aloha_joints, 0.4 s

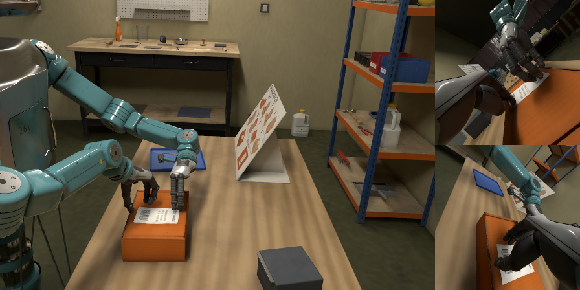R joints 69 44 -84 118 49 -49 29, 431 -63 96, 2 7 -100, 61 79 7, 41, tips 15 18 125, 21 74 126, 4 74 125. L joints 55 10 -50 55 109 -60 -82, 530 -46 84, 0 -54 -84, 1 84 -54, 0, tips 12 -48 122, 21 -50 125, 4 -52 127. Torso joints 317. Base. Camera 637 -996 657, 0 93 -38, 100 2 4
[0.963, 0.178, -0.870, 0.953, 1.898, -1.053, -1.430, 0.00, 0.012, -0.048, 0.122, 0.021, -0.050, 0.125, 0.004, -0.052, 0.127, 1.206, 0.761, -1.474, 2.060, 0.859, -0.860, 0.499, 0.43, 0.015, 0.018, 0.125, 0.021, 0.074, 0.126, 0.004, 0.074, 0.125, 0.317, 0.000, 0.000, 0.000]

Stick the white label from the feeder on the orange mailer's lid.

[0.963, 0.177, -0.873, 0.941, 1.894, -1.055, -1.435, 0.00, 0.015, -0.048, 0.122, 0.020, -0.044, 0.124, 0.004, -0.045, 0.125, 1.255, 0.874, -1.439, 2.162, 0.950, -0.888, 0.475, 0.42, 0.015, 0.019, 0.125, 0.021, 0.074, 0.126, 0.004, 0.074, 0.125, 0.317, 0.000, 0.000, 0.000]
